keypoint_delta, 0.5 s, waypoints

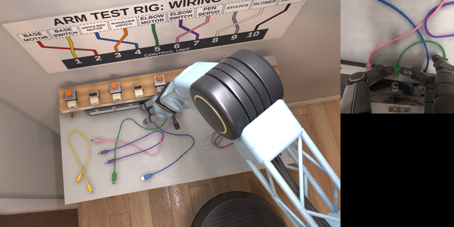R -16 1126 375, -8 97 21, -94 -1 -33, 11, tips 0 -19 157, 30 97 176, 0 15 159, -30 95 176. Base. Camera 1157, 0 96 30, 100 0 0

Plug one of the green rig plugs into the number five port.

R496501505484499499506499503t500514493i500500500m500478487 B500500499
